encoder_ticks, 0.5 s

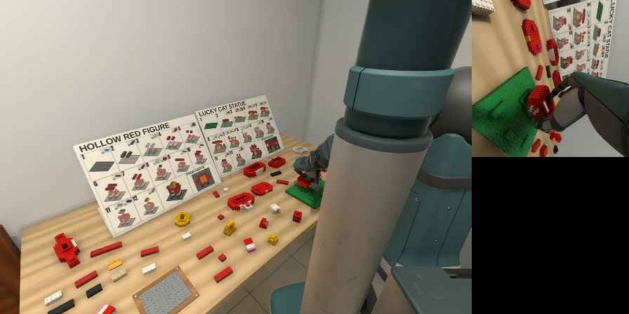R joints -5 -4 136 -2 -50, 520 22 62, 39 -43 -81, 74 67 0, 36, tips 15 11 125, 15 80 125, 6 45 63. Torso joints 476. Base. Camera -198 259 533, 88 4 -47, 3 -100 -3
1995,2007,3592,2030,1482,36,15,11,125,15,80,125,6,45,63,476,0,0,2048

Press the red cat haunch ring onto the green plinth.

1994,2016,3596,2017,1482,21,16,30,123,16,63,123,6,45,63,476,0,0,2048
